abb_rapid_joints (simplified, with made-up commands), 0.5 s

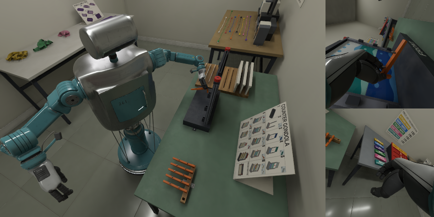R joints 6 64 31 135 68 -96 28, 396 -396 1021, 0 0 -100, 100 0 0, 38, tips 15 20 124, 24 74 125, 6 73 125. L joints -52 34 61 87 -43 73 51, 199 579 855, 64 6 -77, -55 73 -41, 5, tips 16 -37 124, 24 -57 125, 6 -56 126. Torso joints 268. Base. Camera 749 -169 1600, -57 36 -74, 58 81 -5
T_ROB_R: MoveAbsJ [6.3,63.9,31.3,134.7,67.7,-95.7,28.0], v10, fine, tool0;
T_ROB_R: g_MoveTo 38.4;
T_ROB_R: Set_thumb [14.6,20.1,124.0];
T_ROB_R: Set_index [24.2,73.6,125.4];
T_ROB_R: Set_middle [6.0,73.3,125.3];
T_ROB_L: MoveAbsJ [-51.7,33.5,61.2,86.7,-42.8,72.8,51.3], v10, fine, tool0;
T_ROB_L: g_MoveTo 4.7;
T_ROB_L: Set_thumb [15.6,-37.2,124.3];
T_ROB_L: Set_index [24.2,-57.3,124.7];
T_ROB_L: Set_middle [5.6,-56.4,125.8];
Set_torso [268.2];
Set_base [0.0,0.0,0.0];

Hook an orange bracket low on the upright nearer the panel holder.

T_ROB_R: MoveAbsJ [6.2,63.9,31.1,134.7,67.6,-95.6,28.0], v10, fine, tool0;
T_ROB_R: Set_thumb [14.0,20.1,123.9];
T_ROB_R: Set_middle [5.9,72.6,125.3];
T_ROB_L: MoveAbsJ [-46.6,48.8,64.2,60.8,-47.3,90.6,43.8], v300, fine, tool0;
T_ROB_L: g_MoveTo 0.0;
T_ROB_L: Set_thumb [17.4,-55.3,117.9];
T_ROB_L: Set_index [22.5,-49.5,121.8];
T_ROB_L: Set_middle [5.2,-47.5,122.0];
Set_base [0.0,0.1,0.0];
